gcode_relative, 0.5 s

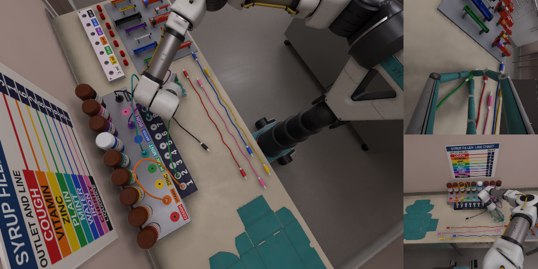R 467 -444 15, -37 -59 -71, -92 16 35, 12, tips 0 -12 199, 11 6 199, -11 9 199. Base. Camera 624 -16 784, -18 -20 -96, -88 48 7

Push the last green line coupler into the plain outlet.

G91 G1 X4.2 Y5.8 Z27.9 A0.0 B0.0 C0.0 S0.0
M100 (thumb) 0.0 3.3 -1.5
M100 (index) 0.4 0.2 0.6
M100 (middle) 4.8 -2.5 -2.2
